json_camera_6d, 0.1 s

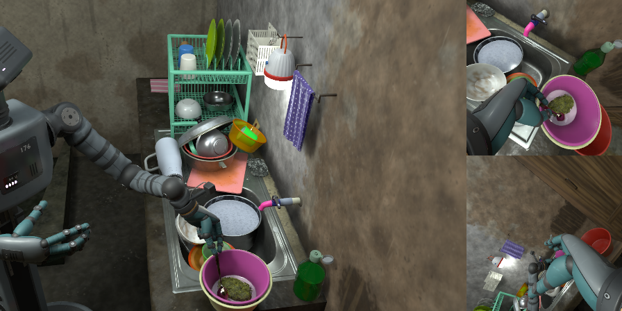R -362 132 948, 47 -51 72, 87 41 -28, 96, tips 15 -12 123, 21 106 124, 4 106 125, -13 107 122, -28 104 102. L -49 267 1269, 27 96 -10, -46 4 -89, 3, tips 16 -35 124, 17 -61 125, 6 -45 64, -10 -43 56, -22 -42 51. Camera 1875, 8 -82 -57
{"right": {"position": [-0.362, 0.132, 0.948], "rotation": [0.149, -0.758, -0.636, 0.868, 0.408, -0.283], "gripper": 0.096, "thumb": [0.015, -0.012, 0.123], "index": [0.021, 0.106, 0.124], "middle": [0.004, 0.106, 0.125], "ring": [-0.013, 0.107, 0.122], "little": [-0.028, 0.104, 0.102]}, "left": {"position": [-0.049, 0.267, 1.269], "rotation": [0.844, -0.284, -0.455, -0.463, 0.041, -0.885], "gripper": 0.003, "thumb": [0.016, -0.035, 0.124], "index": [0.017, -0.061, 0.125], "middle": [0.006, -0.045, 0.064], "ring": [-0.010, -0.043, 0.056], "little": [-0.022, -0.042, 0.051]}}

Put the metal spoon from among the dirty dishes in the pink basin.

{"right": {"position": [-0.362, 0.132, 0.948], "rotation": [0.148, -0.758, -0.635, 0.868, 0.407, -0.284], "gripper": 0.096, "thumb": [0.015, -0.012, 0.123], "index": [0.021, 0.106, 0.124], "middle": [0.004, 0.106, 0.125], "ring": [-0.013, 0.107, 0.122], "little": [-0.028, 0.104, 0.102]}, "left": {"position": [-0.055, 0.236, 1.267], "rotation": [0.844, -0.284, -0.455, -0.464, 0.040, -0.885], "gripper": 0.026, "thumb": [0.015, -0.017, 0.124], "index": [0.015, -0.078, 0.125], "middle": [0.006, -0.044, 0.068], "ring": [-0.010, -0.041, 0.060], "little": [-0.021, -0.039, 0.057]}}
